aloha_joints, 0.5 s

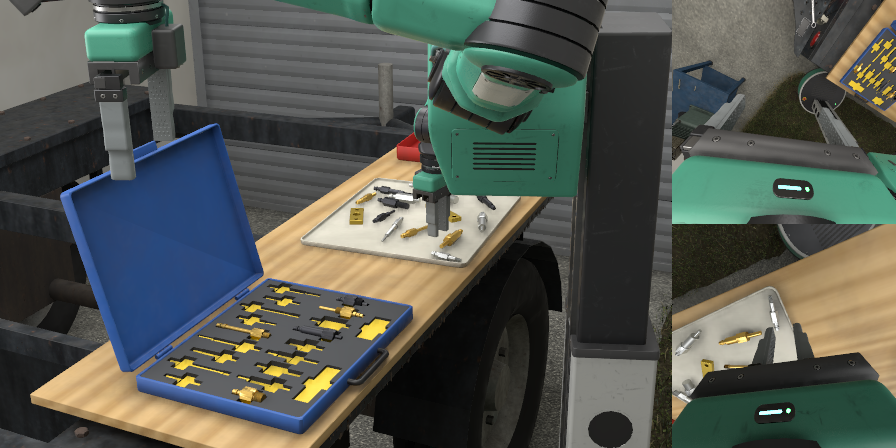R joints 47 97 -115 137 -148 46 93, 163 -425 79, -1 0 -100, 48 88 0, 27. L joints 24 111 -7 107 114 -101 13, 388 559 551, 0 0 -100, 0 -100 0, 110. Torso joints 863. Base. Camera 64 1437 827, 15 -92 -37, -99 -15 -4
[0.414, 1.942, -0.121, 1.861, 1.994, -1.762, 0.231, 1.00, 0.815, 1.690, -2.005, 2.385, -2.589, 0.807, 1.618, 0.25, 0.863, 0.000, 0.000, 0.000]

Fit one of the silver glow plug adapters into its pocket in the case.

[0.415, 1.941, -0.122, 1.861, 1.994, -1.762, 0.231, 1.00, 0.857, 1.696, -2.102, 2.333, -2.637, 0.741, 1.637, 0.25, 0.863, 0.000, 0.000, 0.000]
